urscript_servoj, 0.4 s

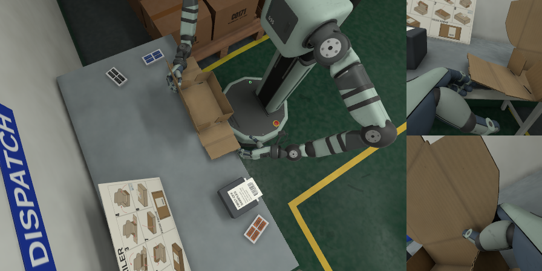R joints 72 34 47 84 -53 0 -15, 538 -31 75, 5 100 -7, 100 -4 6, 0, tips 18 41 102, 20 50 105, 2 48 105, -10 47 102. L joints 46 88 71 108 -32 -16 -46, 381 305 17, 21 -85 -48, -97 -23 -2, 65, tips 12 -1 105, 17 -78 105, 3 -78 105, -11 -78 102. Torso joints 720. Base. Camera 691 458 977, -16 -26 -95, -89 45 3
servoj([1.2533, 0.5987, 0.8206, 1.4622, -0.9256, 0.0076, -0.2608]) # right
rq_move(255) # right
set_thumb([0.018, 0.041, 0.102]) # right
set_index([0.020, 0.050, 0.105]) # right
set_middle([0.002, 0.048, 0.105]) # right
set_ring([-0.010, 0.047, 0.102]) # right
servoj([0.8024, 1.5350, 1.2309, 1.8874, -0.5662, -0.2732, -0.8009]) # left
rq_move(50) # left
set_thumb([0.012, -0.001, 0.105]) # left
set_index([0.017, -0.078, 0.105]) # left
set_middle([0.003, -0.078, 0.105]) # left
set_ring([-0.011, -0.078, 0.102]) # left
set_torso([0.720])
set_base([0.000, 0.000, 0.0000])

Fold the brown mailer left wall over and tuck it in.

servoj([1.2459, 0.5961, 0.8146, 1.4572, -0.9104, 0.0042, -0.2526]) # right
set_thumb([0.017, 0.071, 0.081]) # right
set_index([0.016, 0.029, 0.094]) # right
set_middle([0.004, 0.036, 0.099]) # right
set_ring([-0.010, 0.043, 0.100]) # right
servoj([0.8884, 1.6258, 1.2746, 2.0040, -0.4764, -0.3509, -0.8586]) # left
rq_move(14) # left
set_thumb([0.012, 0.006, 0.105]) # left
set_index([0.018, -0.087, 0.104]) # left
set_middle([0.003, -0.085, 0.105]) # left
set_ring([-0.011, -0.085, 0.102]) # left
set_base([0.000, 0.000, -0.0002])
